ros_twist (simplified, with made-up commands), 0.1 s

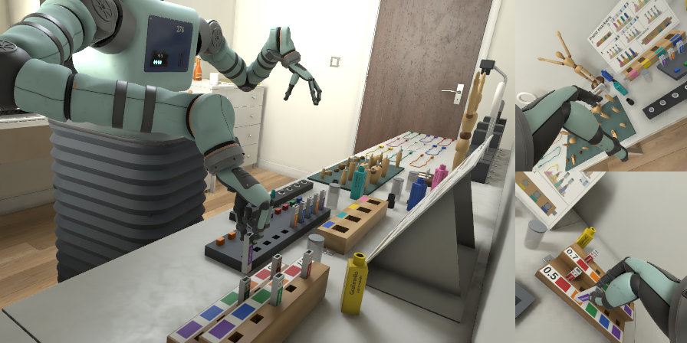R 509 -344 113, 0 -1 -100, 98 -19 0, 0, tips 13 29 104, 15 47 105, 6 38 53. L 359 331 266, 0 0 -100, -100 0 0, 81, tips 13 10 103, 18 -89 104, 3 -90 105. Base. Camera 722 -863 396, -36 89 -29, 91 40 10

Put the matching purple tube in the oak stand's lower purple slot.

right_twist: {linear: {x: 0.010, y: -0.229, z: -0.009}, angular: {x: 0.00, y: 0.00, z: 0.00}}
right_gripper: {position: 0.000}
right_thumb: {thumb_x: 0.000, thumb_y: 0.000, thumb_z: 0.000}
right_index: {index_x: 0.000, index_y: 0.000, index_z: 0.000}
right_middle: {middle_x: 0.000, middle_y: 0.000, middle_z: 0.000}
left_twist: {linear: {x: 0.000, y: 0.000, z: 0.000}, angular: {x: 0.00, y: 0.00, z: 0.00}}
left_gripper: {position: 0.081}
left_thumb: {thumb_x: 0.000, thumb_y: 0.000, thumb_z: 0.000}
left_index: {index_x: 0.000, index_y: 0.000, index_z: 0.000}
left_middle: {middle_x: 0.000, middle_y: 0.000, middle_z: 0.000}
cmd_vel: {linear: {x: 0.000, y: 0.000}, angular: {z: 0.00}}
